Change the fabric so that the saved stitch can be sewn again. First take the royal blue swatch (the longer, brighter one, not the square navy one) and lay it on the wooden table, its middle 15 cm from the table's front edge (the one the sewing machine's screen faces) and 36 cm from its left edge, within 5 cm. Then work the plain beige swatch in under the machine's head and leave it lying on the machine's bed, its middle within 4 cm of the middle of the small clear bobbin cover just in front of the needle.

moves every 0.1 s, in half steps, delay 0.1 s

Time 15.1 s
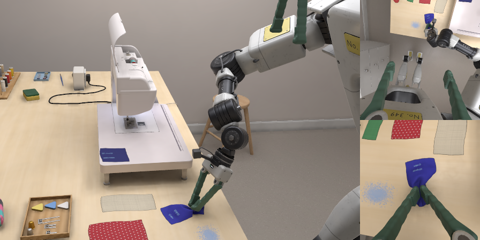C524 R520691508455587478455500589002e549602601 L571552507500600500480500598124e599475438

R509506504500500500540
R509506504500500500540
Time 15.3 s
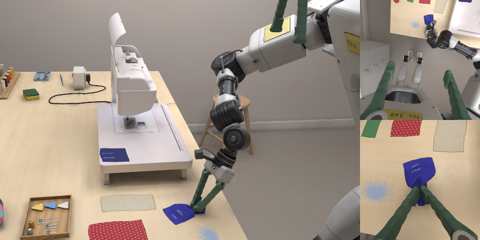C524 R522692509455587478455500590003e550602601 L571552507500600500480500598124e599475438

R510508507501500498533
hold
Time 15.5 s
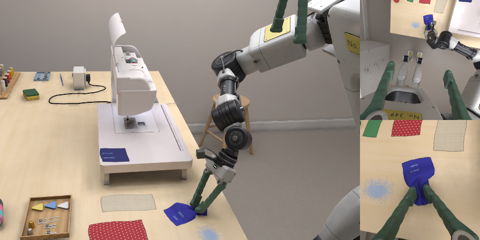C524 R522691509455586477455500590018e550602602 L572552507500600500480500598124e599475438

hold
R501512506
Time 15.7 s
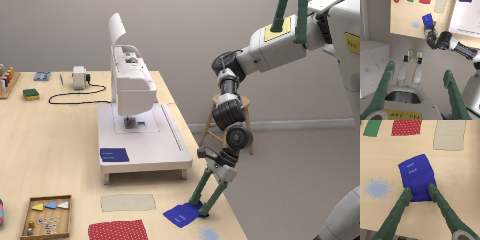C524 R523691510455586478456500590044e550603602 L572552507500600500480500598124e599475438

hold
hold
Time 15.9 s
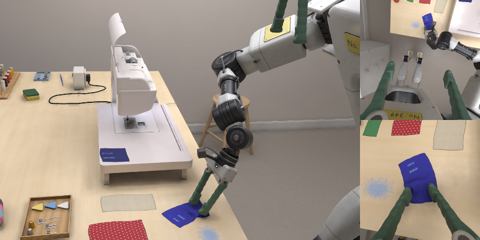C524 R523691510455586478456500590044e550603602 L572552507500600500480500598124e599475438

R501500503
R499486504
R488460504500502500500
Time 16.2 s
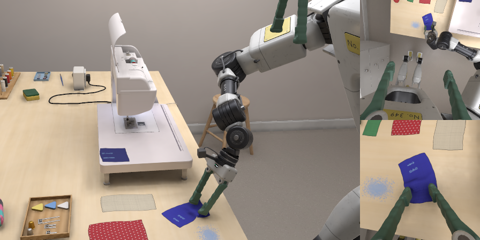C524 R524691510455587478455500590045e550603602 L572552507500600500480500598124e599475438

R474442507500506500495e483476496
R446452513500512500500e480472494
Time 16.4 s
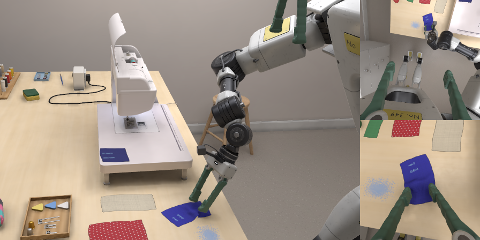C524 R523687511455587478456500590045e550602603 L571552507500600500480500598124e599475438

R416472522500520500492e484476492
R400488528500524500500e487480491
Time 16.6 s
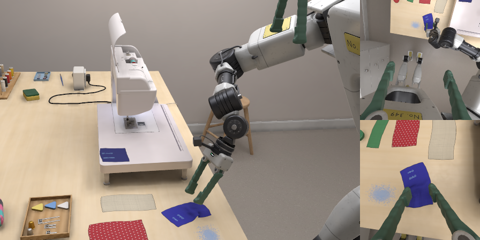C524 R519682511455586479458500591045e547599602 L571552507500600500480500598124e599475438

R399496527500524500497e487484487
R410500525500522500500e489488483
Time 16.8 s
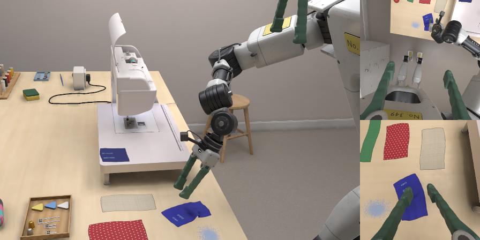C524 R506680515453587484468500595037e546596601 L571552507500600500480500598124e599475438

R424498522502518501500
R447496515502514501500
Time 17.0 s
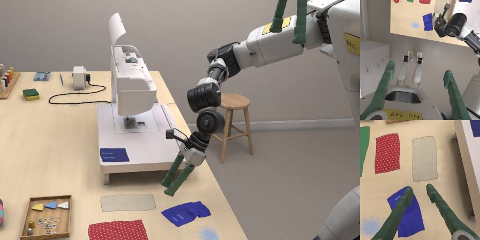C524 R496680518452587488476500597034e545595600 L571552507500600500480500598124e599475438

R469500511500508500500
R485500505
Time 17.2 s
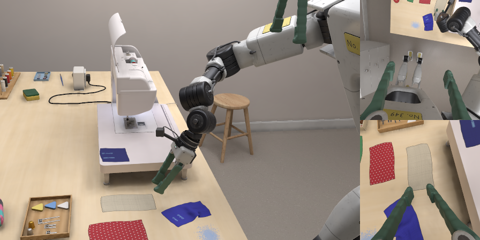C524 R490679519451587491481500598034e544594598 L571552507500600500480500598124e599475438

hold
R500500500
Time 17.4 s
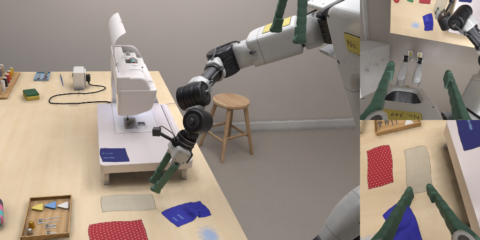C524 R488680520451587492483500599034e544594598 L571552507500600500480500598124e599475438

hold
hold
R496506499
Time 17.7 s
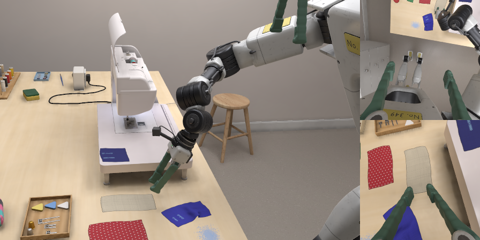C524 R488679520451587492483500599034e544594598 L571552507500600500480500598124e599475438

R489514498
R480526494500498500500
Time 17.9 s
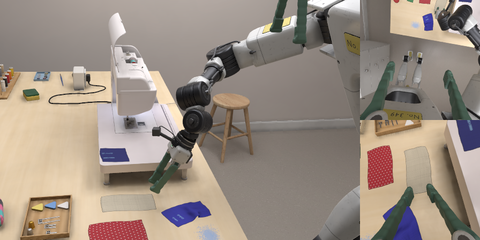C524 R487680520451587492483500599034e544594597 L571552507500600500480500598124e599475438

R472536491500496500500
R475540491499496502500
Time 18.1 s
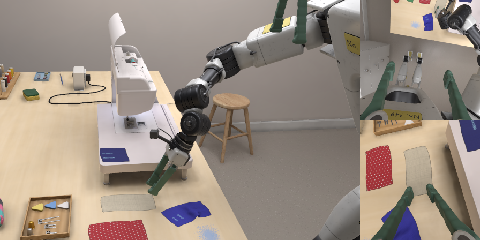C524 R485683519451587492482500598034e544595596 L571552507500600500480500598124e599475438

R483538494499496502500
R491530499e500504493
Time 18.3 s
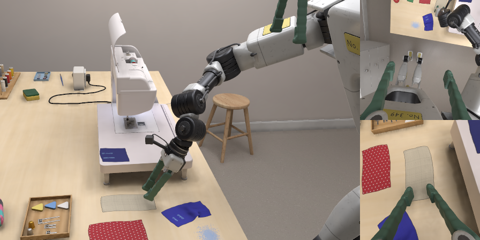C524 R482687518451587491481500598034e544596594 L571552507500600500480500598124e599475438

R496520499
hold
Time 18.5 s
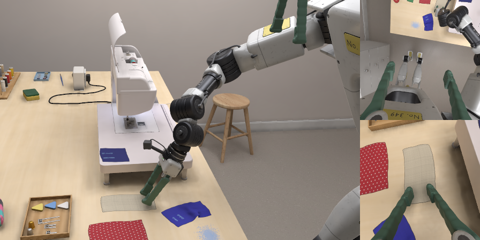C524 R481691518451587490480500598034e544597593 L571552507500600500480500598124e599475438

hold
R502508501500500500490
